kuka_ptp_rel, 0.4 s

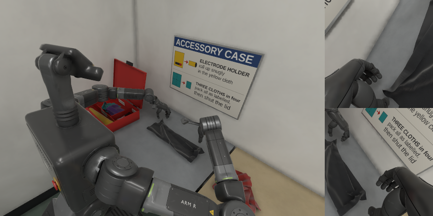R joints 66 62 -51 115 68 -67 23, 503 -240 1003, 13 6 -99, 90 42 14, 50, tips 15 14 124, 21 79 125, 4 79 125, -13 80 122, -28 82 110. L joints 78 31 -83 71 71 -47 6, 638 131 854, 5 5 -100, -81 59 -1, 46, tips 15 -16 125, 21 -77 125, 4 -77 125, -13 -78 122, -27 -80 110. Torso joints 275. Base. Camera -92 -469 1559, 64 54 -55, 67 -74 5

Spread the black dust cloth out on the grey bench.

R: GRIP(50.0)
L: PTP_REL {A1 -2.47, A2 -0.48, A3 -0.13, A4 -1.20, A5 -1.53, A6 2.81, A7 -0.13}
L: GRIP(45.5)
